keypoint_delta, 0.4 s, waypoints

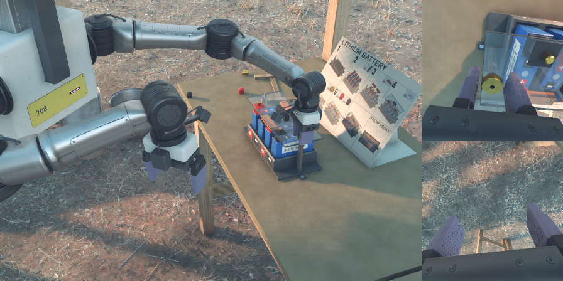R -86 625 745, 7 100 2, 88 -5 -47, 94. L 254 848 1193, -3 100 -1, -26 0 97, 39. Base. Camera 1843, -2 58 81, 100 3 0

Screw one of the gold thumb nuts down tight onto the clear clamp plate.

L498500503465500457545500530 B500500500
